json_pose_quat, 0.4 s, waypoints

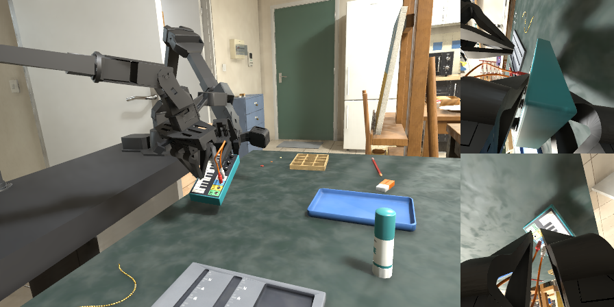R 407 20 104, 12 32 -94, -88 48 5, 12. L 411 112 77, 17 -88 -44, -8 44 -90, 24. Camera 674 -508 287, -34 91 -25, 94 33 -7
{"right": {"position": [0.407, 0.020, 0.104], "rotation": [0.132, -0.500, 0.849, 0.108], "gripper": 0.012}, "left": {"position": [0.411, 0.112, 0.077], "rotation": [0.052, -0.077, 0.846, -0.525], "gripper": 0.024}}

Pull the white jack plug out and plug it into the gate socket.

{"right": {"position": [0.413, 0.020, 0.149], "rotation": [0.166, -0.305, 0.931, 0.110]}, "left": {"position": [0.410, 0.112, 0.107], "rotation": [0.040, -0.154, 0.833, -0.530], "gripper": 0.013}}
